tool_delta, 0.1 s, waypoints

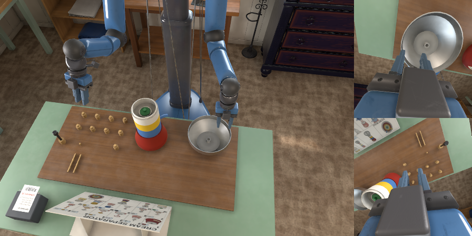R -429 836 645, -14 94 -31, -91 0 41, 26. L 181 1027 629, -2 98 -20, -99 1 12, 42. Base. Camera 1197, -3 84 55, 100 4 0

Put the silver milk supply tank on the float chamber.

R500500499500500499500 L506551532498495505500 B500500500
